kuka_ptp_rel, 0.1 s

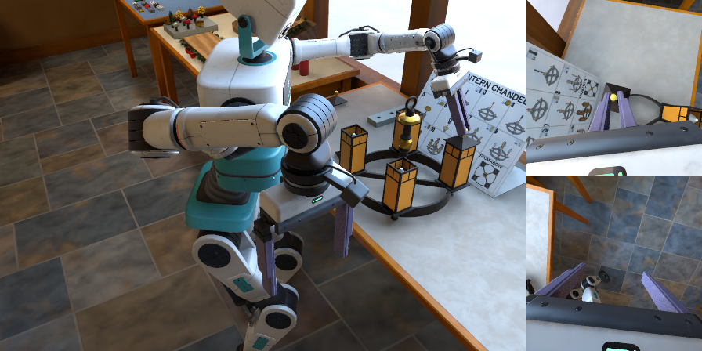R joints 31 126 -23 81 -61 106 -152, 234 -619 1145, 0 0 -100, -77 -64 0, 128. L joints 89 19 -69 74 -106 86 20, 625 49 1015, 36 -23 -91, -53 -85 0, 16. Torso joints 326. Base. Camera 264 -1138 1701, -14 80 -59, 99 13 -5

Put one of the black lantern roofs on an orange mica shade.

L: PTP_REL {A1 0.00, A2 -0.01, A3 0.01, A4 -0.05, A5 0.01, A6 -0.01, A7 -0.02}
L: GRIP(0.0)
